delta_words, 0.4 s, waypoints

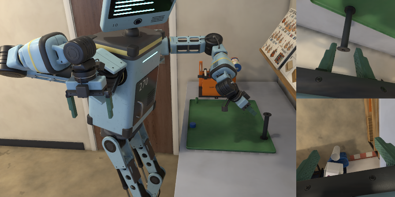R -205 393 745, 1 100 1, 99 -1 -16, 110. L 482 667 1191, 70 71 6, -8 -1 100, 36. Base. Camera 1627, -3 43 90, 100 7 0

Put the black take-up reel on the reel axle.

R right 0 tipaway 0 L right 88 down 91 away 9 tipnear 1 ccw 1 B500500500
